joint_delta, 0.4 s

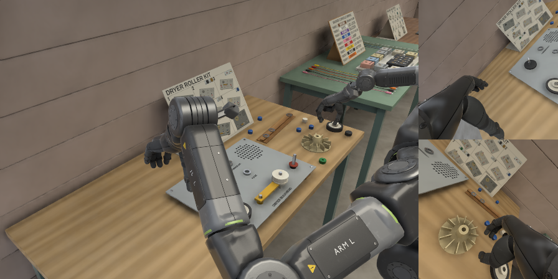R joints 93 91 -109 102 84 -37 5, 415 -476 95, 0 1 -100, 99 16 0, 39, tips 15 19 125, 24 74 125, 7 74 125, -10 40 67, -21 39 60. L joints 58 73 -28 109 81 -86 14, 437 378 305, 0 0 -100, -97 25 0, 96, tips 15 12 123, 21 -106 124, 4 -106 125, -13 -107 122, -28 -104 102. Torso joints 360. Base. Camera -23 797 774, 56 -65 -52, -76 -65 -1

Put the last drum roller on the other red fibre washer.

R463483506311715520248499t500500500i500500500m500499500r500501499l500500500 B500500500
